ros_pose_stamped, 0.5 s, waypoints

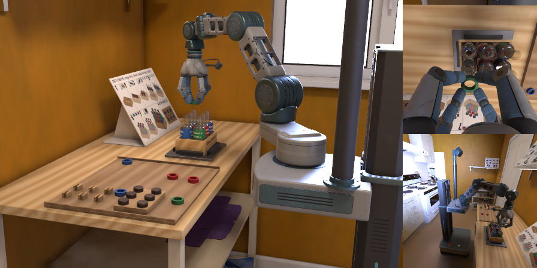R 519 -414 995, 0 1 -100, 69 72 0, 30, tips 0 -25 157, 25 0 157, 0 24 158, -25 0 158. Base. Camera -70 1365 1331, 29 -93 -25, -95 -30 1
pose: {position: {x: 0.5189, y: -0.4143, z: 0.9952}, orientation: {x: -0.372, y: -0.928, z: -0.003, w: 0.002}}
gripper: {position: 0.0299}
thumb: {thumb_x: 0.0000, thumb_y: -0.0248, thumb_z: 0.1569}
index: {index_x: 0.0249, index_y: 0.0000, index_z: 0.1572}
middle: {middle_x: 0.0000, middle_y: 0.0241, middle_z: 0.1575}
ring: {ring_x: -0.0247, ring_y: 0.0000, ring_z: 0.1575}
base: {forward: 0.0000, left: 0.0000, turn_left: 0.000}

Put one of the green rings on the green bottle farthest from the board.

pose: {position: {x: 0.5183, y: -0.4177, z: 0.9812}, orientation: {x: -0.372, y: -0.928, z: 0.000, w: 0.000}}
gripper: {position: 0.0151}
thumb: {thumb_x: 0.0000, thumb_y: -0.0203, thumb_z: 0.1551}
index: {index_x: 0.0177, index_y: 0.0000, index_z: 0.1543}
middle: {middle_x: 0.0000, middle_y: 0.0158, middle_z: 0.1537}
ring: {ring_x: -0.0165, ring_y: 0.0000, ring_z: 0.1543}
base: {forward: -0.0001, left: 0.0000, turn_left: 0.000}
